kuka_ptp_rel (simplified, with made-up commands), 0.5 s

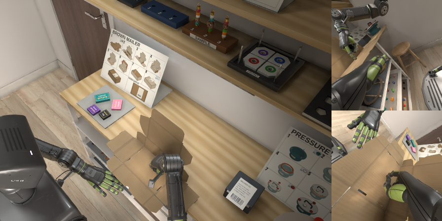R joints 42 28 -45 103 61 -83 -42, 461 -86 825, 20 -16 -97, 3 99 -16, 0, tips 33 78 95, 28 109 121, 5 41 64, -10 38 59, -22 37 54. L joints 3 61 -56 130 37 -27 -4, 244 100 722, 10 -22 -97, -41 88 -24, 29, tips 56 -104 74, 27 -143 96, 5 -153 102, -18 -145 97, -40 -123 85. Torso joints 378. Base. Camera 73 -474 1876, 47 46 -75, 70 -72 0

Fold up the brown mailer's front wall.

R: PTP_REL {A1 -0.08, A2 0.00, A3 -0.04, A4 -0.05, A5 -0.06, A6 0.11, A7 -0.06}
L: PTP_REL {A1 -0.08, A2 -0.94, A3 6.11, A4 7.00, A5 -0.33, A6 -8.83, A7 5.21}
L: GRIP(29.4)
SET_torso({t1 0.9})
